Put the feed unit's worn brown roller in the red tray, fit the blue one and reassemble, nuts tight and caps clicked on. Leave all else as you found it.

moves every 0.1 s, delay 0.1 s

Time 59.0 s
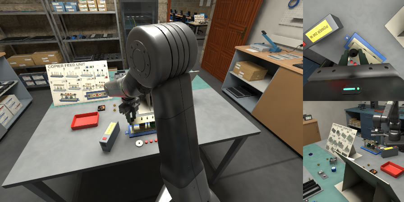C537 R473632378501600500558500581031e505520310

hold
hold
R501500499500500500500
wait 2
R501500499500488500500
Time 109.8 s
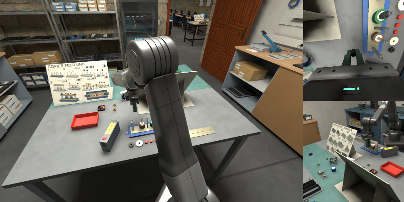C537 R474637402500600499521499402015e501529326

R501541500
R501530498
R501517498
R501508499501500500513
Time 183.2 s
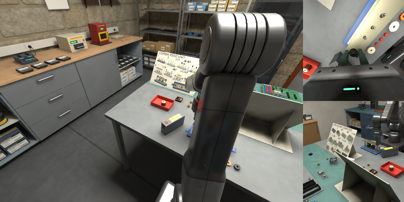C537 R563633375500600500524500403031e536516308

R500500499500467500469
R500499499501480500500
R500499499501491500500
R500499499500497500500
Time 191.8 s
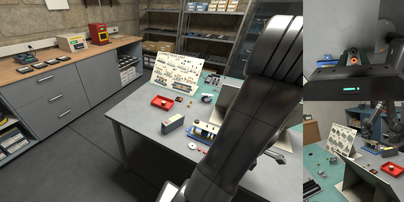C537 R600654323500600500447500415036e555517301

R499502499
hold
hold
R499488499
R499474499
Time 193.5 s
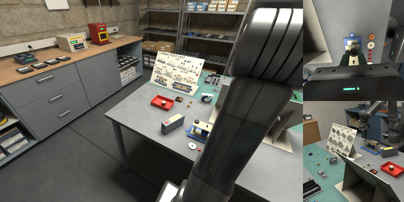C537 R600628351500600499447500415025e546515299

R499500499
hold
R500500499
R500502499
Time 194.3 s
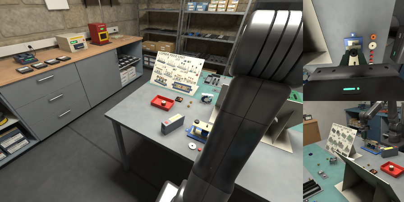C537 R600630351500600500447500415025e547515300

R499505499
R500502499
hold
hold
R500501499500512500500
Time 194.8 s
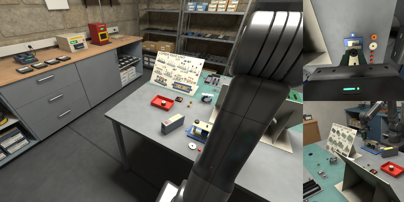C537 R600632351500600500447500415025e548516301

R500501499500525500500
R500501499500538500500
R500501499500549500500
R500501499500553500500
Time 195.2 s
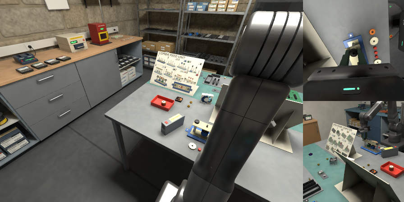C537 R600632351500600500422500438025e548516302

R500501499500554500500
R500501499500555500500
R500501499500555500500
R501501499500554500500
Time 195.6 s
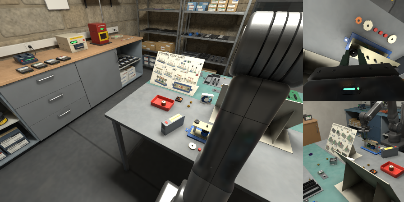C537 R600632351500600500401500514025e548516302

R501501499500554500500
R501501499500555500500
R501501499500555500500
R501501499500554500500
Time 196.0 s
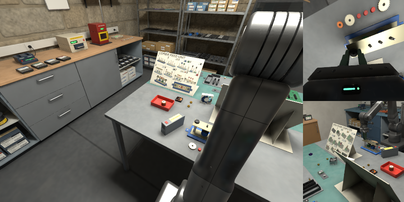C537 R600632351500600500442500582025e548516302

R501501499500554500500
R501501499500555500500
R501501498500555500500
R501501498500554500500
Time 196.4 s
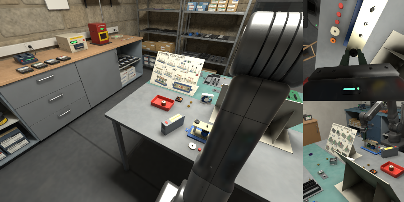C537 R600632351500600500520500598025e548516302

R501501498500554500500
R501501498500555500500
R501501498499555500500
R501501498499554500500
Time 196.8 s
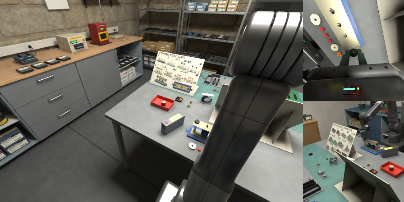C537 R600632351499600501585500553025e548516301

R501501498500552500500
R501501498499543500500
R501501498499531500510
R500501498500517500506
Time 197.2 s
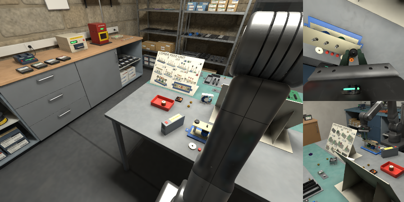C537 R600632352500600500598500481025e548516302

hold
hold
R500499499499499500500
R500499499500488500500
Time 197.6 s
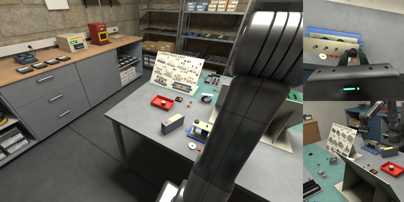C537 R600633351500600500594501467031e548516302

R500500500500475500500
R499500500500460500500
R499499500500448500500
R499499499500443500500
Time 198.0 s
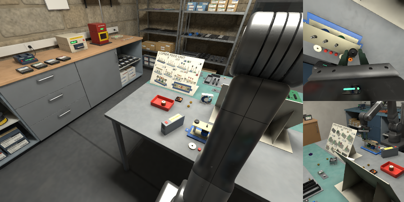C537 R600633351500600500600500503031e548516302

R500499499501441500500
R500500500501441500500
R499500500500442500500
R499499500500442500500
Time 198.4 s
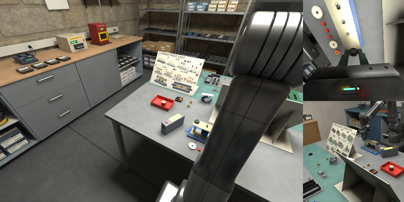C537 R600632351500600500561500579031e548516302

R500499499500442500500
R500499499500442500500
R499500499500442500500
R499500500500442500500
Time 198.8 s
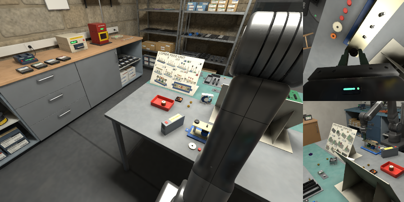C537 R600632351500600500478500598031e548516302

R499500500500442500500
R500499500500441500500
R500499499500441500500
R500500499500442500500
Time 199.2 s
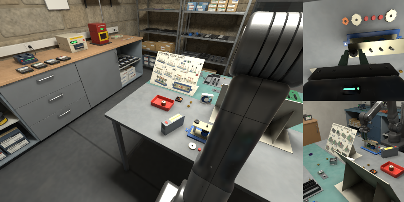C537 R600632351500600500410500544031e548516302

R499500499500442500500
R499500499500442500500
R500499500500442500500
R500499500501442500500
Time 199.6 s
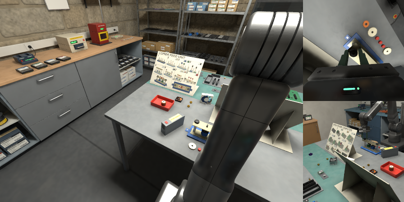C537 R600633351500600500409500459031e548516302

R499500499501442500500
R499500499500442500500
R500499500500442500500
R500499500500441500500
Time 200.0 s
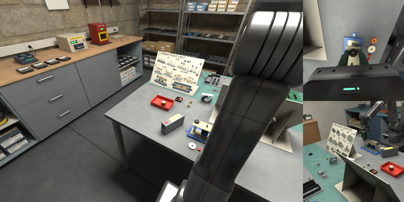C537 R600633351500600500474500403031e548516302

R500500499500443500500
R499500499500454500500
R499499499501467500469
R500499500501481500500
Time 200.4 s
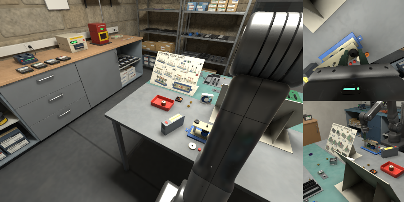C537 R600633351500600499552500415031e548516302

R500500500500491500500
R500500499
hold
hold
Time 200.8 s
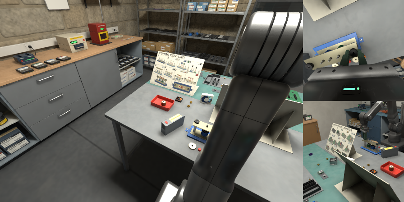C537 R600632351500600500568500426024e548516302

hold
hold
R500500499500512500500
R500500499500527500500
R500500499500542499500
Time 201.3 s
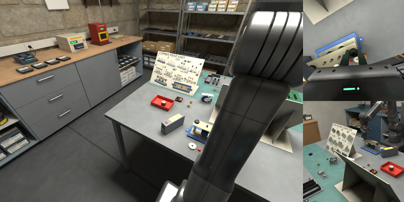C537 R600632351500600500557500418024e548516302

R500500499500553500500
R500500499500557500500
R500500499499558500500
R500500499499559500500
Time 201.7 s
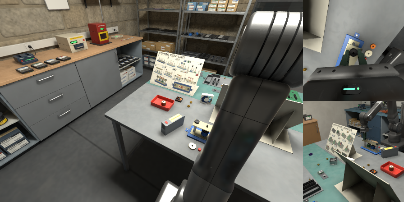C537 R600632351500600500482500402024e548516301

R500500499500559500500
R500500499500558500500
R500500498499558500500
R500500498499559500500
